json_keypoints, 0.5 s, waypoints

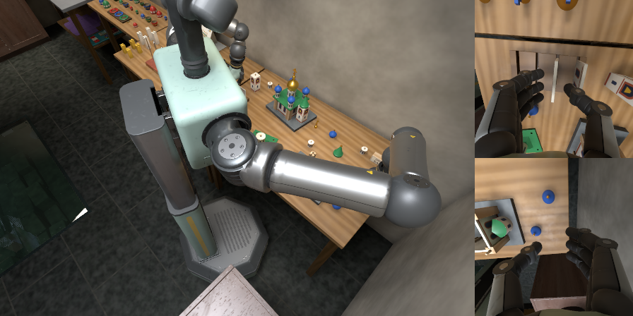R 524 -320 972, 0 0 -100, 36 -93 0, 39, tips 0 -29 145, 23 27 147, 0 28 147, -23 28 146. L 299 483 909, -13 10 -99, 92 38 -8, 32, tips 0 26 145, 23 -24 147, 0 -24 147, -23 -24 147. Base. Camera -33 -574 1865, 16 54 -82, 93 -36 -5
{"right": {"points": [523.5, -320.4, 1092.4, 513.4, -292.6, 972.4, 534.8, -347.4, 972.4], "thumb": [0.0, -29.0, 145.0], "index": [23.0, 27.5, 146.6], "middle": [0.0, 27.6, 146.6], "ring": [-23.0, 27.5, 146.4]}, "left": {"points": [313.8, 471.1, 1027.3, 322.6, 492.6, 906.7, 274.6, 472.8, 910.9], "thumb": [0.0, 25.6, 145.2], "index": [23.0, -24.2, 146.8], "middle": [0.0, -24.2, 146.6], "ring": [-23.0, -24.1, 147.0]}, "base": [0.0, 0.0, 0.000]}

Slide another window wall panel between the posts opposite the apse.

{"right": {"points": [523.7, -320.4, 1092.3, 513.4, -292.2, 972.3, 535.1, -347.6, 972.2], "thumb": [0.0, -29.5, 144.9], "index": [23.0, 27.2, 146.5], "middle": [0.0, 27.7, 146.6], "ring": [-23.0, 27.7, 146.4]}, "left": {"points": [313.5, 471.6, 1009.4, 313.5, 489.4, 889.6, 283.2, 477.1, 892.3], "thumb": [0.0, 14.5, 145.2], "index": [23.0, -12.8, 146.9], "middle": [0.0, -14.7, 146.6], "ring": [-23.0, -12.8, 147.1]}, "base": [-0.1, 0.2, 0.000]}
